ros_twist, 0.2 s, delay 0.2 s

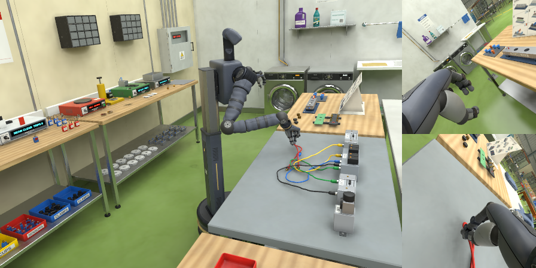R 287 -402 39, 14 -11 -98, 83 56 5, 0, tips 14 43 125, 23 46 124, 7 53 127, -10 42 56, -22 42 51. L 489 409 244, 32 14 -94, -81 -47 -35, 33, tips 15 -23 124, 23 -71 125, 6 -70 126, -10 -40 66, -21 -39 59. Base. Camera -712 -2030 778, 24 91 -33, 96 -28 -8

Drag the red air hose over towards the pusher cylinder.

right_twist: {linear: {x: 0.004, y: 0.002, z: 0.001}, angular: {x: 0.00, y: 0.00, z: 0.00}}
right_gripper: {position: 0.000}
right_thumb: {thumb_x: 0.000, thumb_y: 0.000, thumb_z: 0.000}
right_index: {index_x: 0.000, index_y: 0.000, index_z: 0.000}
right_middle: {middle_x: 0.000, middle_y: 0.000, middle_z: 0.000}
right_ring: {ring_x: 0.000, ring_y: 0.000, ring_z: 0.000}
right_little: {little_x: 0.000, little_y: 0.000, little_z: 0.000}
left_twist: {linear: {x: 0.000, y: 0.000, z: 0.000}, angular: {x: 0.00, y: 0.00, z: 0.00}}
left_gripper: {position: 0.032}
left_thumb: {thumb_x: 0.000, thumb_y: 0.000, thumb_z: 0.000}
left_index: {index_x: 0.000, index_y: 0.000, index_z: 0.000}
left_middle: {middle_x: 0.000, middle_y: 0.000, middle_z: 0.000}
left_ring: {ring_x: 0.000, ring_y: 0.000, ring_z: 0.000}
left_little: {little_x: 0.000, little_y: 0.000, little_z: 0.000}
cmd_vel: {linear: {x: 0.000, y: 0.000}, angular: {z: 0.00}}
